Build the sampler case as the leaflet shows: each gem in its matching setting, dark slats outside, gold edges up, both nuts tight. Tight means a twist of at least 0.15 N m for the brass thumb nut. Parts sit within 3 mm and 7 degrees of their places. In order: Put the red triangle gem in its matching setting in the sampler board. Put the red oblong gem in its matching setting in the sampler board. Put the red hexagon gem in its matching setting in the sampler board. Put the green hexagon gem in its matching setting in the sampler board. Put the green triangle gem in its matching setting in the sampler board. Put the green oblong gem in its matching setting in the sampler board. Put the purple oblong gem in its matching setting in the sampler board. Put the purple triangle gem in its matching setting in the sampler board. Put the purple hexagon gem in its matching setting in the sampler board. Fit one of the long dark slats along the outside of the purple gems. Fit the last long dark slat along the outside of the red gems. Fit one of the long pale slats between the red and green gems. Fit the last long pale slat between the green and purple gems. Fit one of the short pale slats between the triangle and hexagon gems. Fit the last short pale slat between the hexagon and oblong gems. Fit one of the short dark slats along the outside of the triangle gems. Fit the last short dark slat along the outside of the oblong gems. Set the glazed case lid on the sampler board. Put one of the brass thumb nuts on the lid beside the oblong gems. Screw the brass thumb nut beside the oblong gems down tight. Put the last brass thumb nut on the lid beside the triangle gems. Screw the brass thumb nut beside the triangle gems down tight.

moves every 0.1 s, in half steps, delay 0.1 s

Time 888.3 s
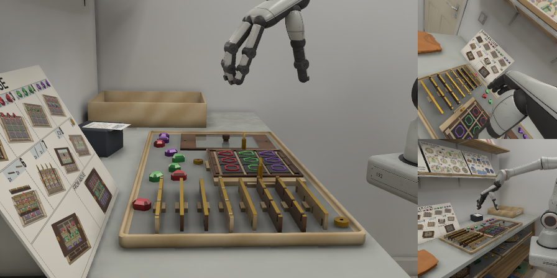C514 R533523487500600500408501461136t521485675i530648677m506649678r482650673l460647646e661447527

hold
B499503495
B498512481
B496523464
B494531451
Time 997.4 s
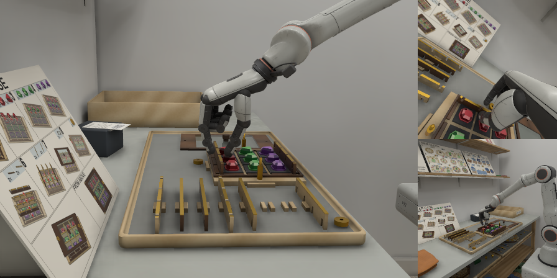C514 R506565500490600501401490502007t521545677i522585678m509562602r486557593l469557582e640462503

R503478449m500500503
R504492419t500501500
R507498391499498499500l501499501
R508500376
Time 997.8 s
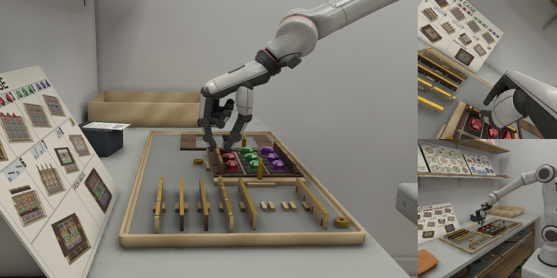C514 R507561486490600501400490502004t521548677i522584678m509562605r486557594l469556584e642462501

R507500371499498499500
R507502377
R507512385497498500500
R507516405
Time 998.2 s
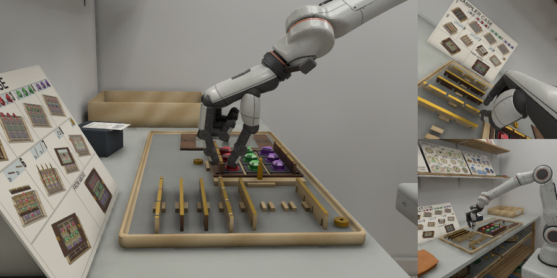C514 R508561458491600501400491501004t522548677i522584678m509562605r486557594l470555585e639462496

R504516439497498500500
R503512469
R501506490
hold
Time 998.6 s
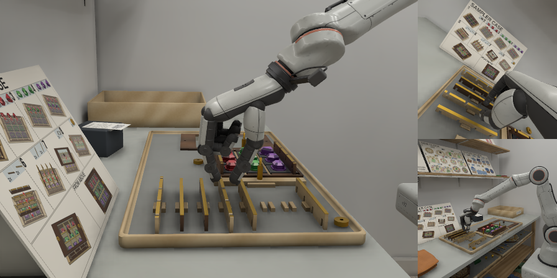C514 R509565446491600501400491500004t522548677i522584678m509562605r486557594l470555585e634464492

hold
hold
hold
R503510503500498500500
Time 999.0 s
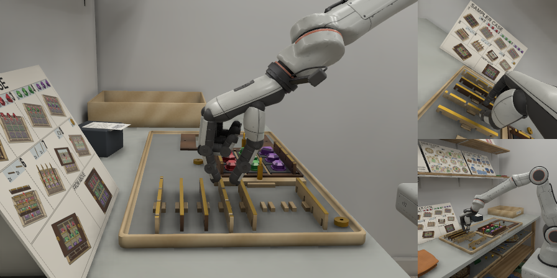C514 R509565446491600500400491500004t522548677i522584678m509562605r486557594l470555585e634464492

R501524504
R500530503
R501524501
R503518500
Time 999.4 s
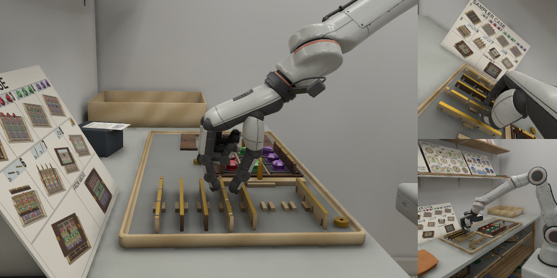C514 R509570446491600500400491499004t522548677i522584678m509562605r486557594l470555585e633465491

R501510501
R501502501500500500500
R503498503
hold
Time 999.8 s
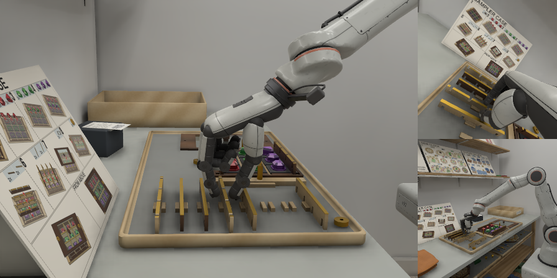C514 R509572446491600500400491499004t522548677i522584678m509562605r486557594l470555585e632465490

R501498501
Rt500503500i500499501
Rt500506500i500496501
Ri501495500
Rt500505500i501493500
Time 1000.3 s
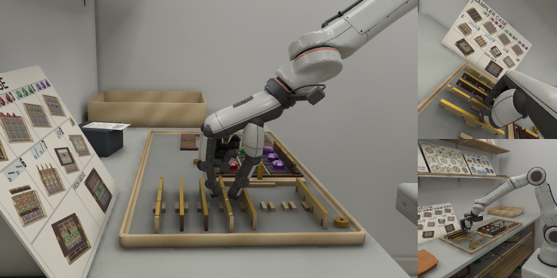C514 R509572446491600500400491499000t522551677i522583679m509562605r486557594l470555585e632465491

Rt500505500i501493500
Rt500503500i500497500
Rt500506498i501493497m500500499r500500499l500501499
Rt501511496i502488495m500500496r500500496l501501497
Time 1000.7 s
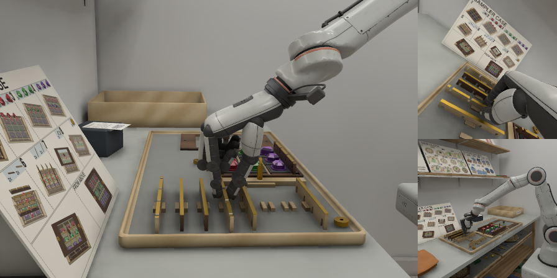C514 R509572446491600500400491499000t522555678i523578680m509562605r486557594l470555585e632465491

Rt502518493i503487494m500500495l501501496
R503496503m500500495r500500496l501501496
R503490503m500500496r500500496l501501496
R501478501t501513496i502484494m500500496r500500496
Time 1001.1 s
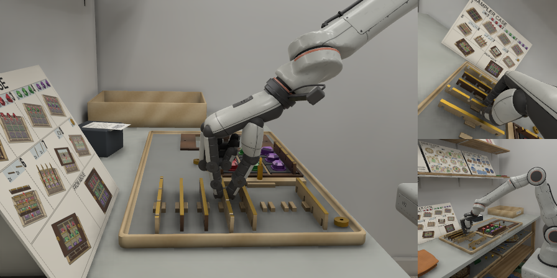C514 R509572446491600500400491499000t522556676i524578679m509562600r486557589l470556580e632465491

R501466501m500500496r500501496l500501497
R503448506i502483494m500500496r500501496l500501497
R504436513i502484494m500500496r500501496l500501497
R507446538m500500496r499501496l500501497
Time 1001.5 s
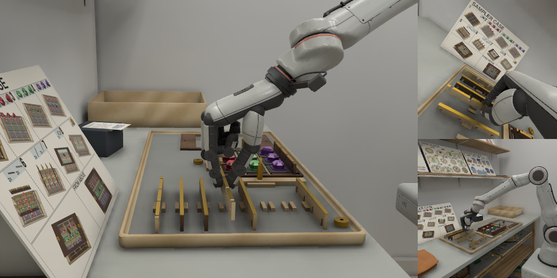C514 R509565447491600500400491499000t522556676i524578679m509562595r486557584l470558576e634464492

R511470565m500501496l500501497
R514488596r499502498
R520496616
R520498624
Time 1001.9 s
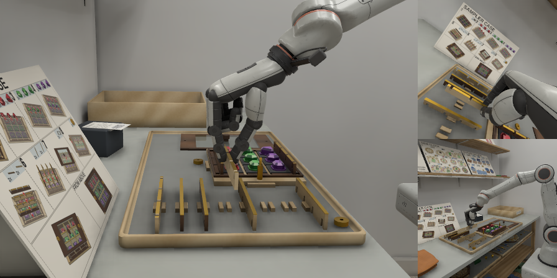C514 R511558460491600500400491499000t522556676i523578679m509563590r486559580l469559573e642462497

R520498624m500501499r500502499
R520498624
R520500624
R520502619
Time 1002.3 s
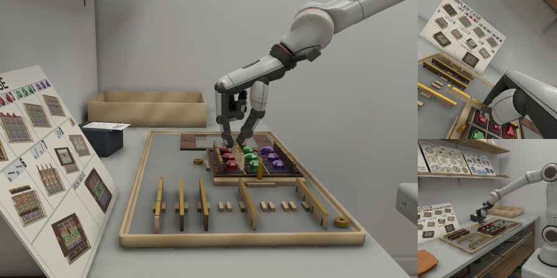C514 R515558487491600499400491499000t522556676i523578679m509564589r486561579l469559572e651461502

R517508605
R513524578
R507538547
R504538521503500500500
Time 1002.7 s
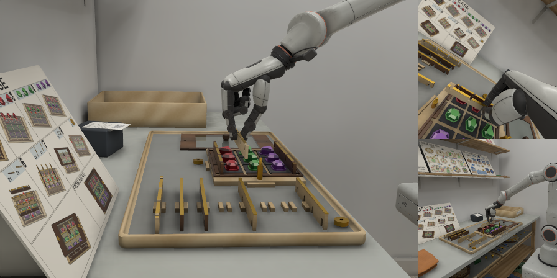C514 R519560510491600499400491499000t522556676i523578679m509564589r486561579l469559572e653460503

R504528507
R501512501
hold
R501500499
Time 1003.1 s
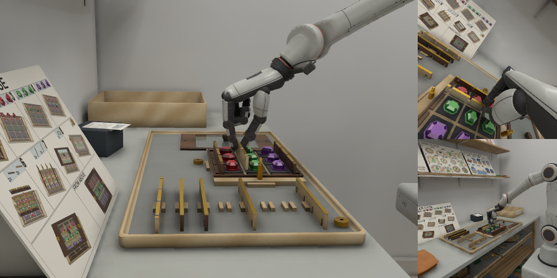C514 R519566512491600500400491499000t522556676i523578679m509564589r486561579l469559572e650461504

hold
hold
R503502500501502499500
R501506499503502497500
